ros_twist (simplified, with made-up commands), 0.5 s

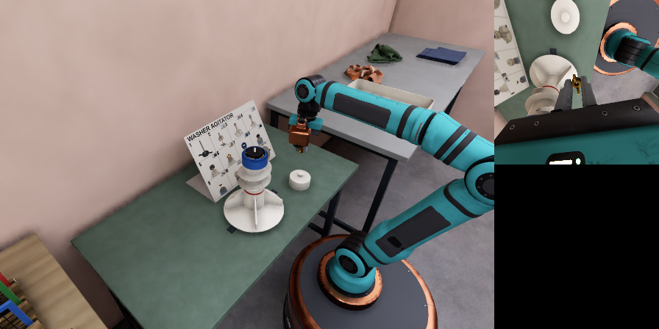R 370 -45 268, -3 13 -99, -97 -23 1, 17. Base. Camera 28 799 921, 44 -63 -64, -82 -57 0

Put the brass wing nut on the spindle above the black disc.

twist: {linear: {x: 0.138, y: 0.183, z: 0.174}, angular: {x: 0.00, y: 0.00, z: 0.08}}
gripper: {position: 0.000}
cmd_vel: {linear: {x: 0.000, y: 0.000}, angular: {z: 0.000}}
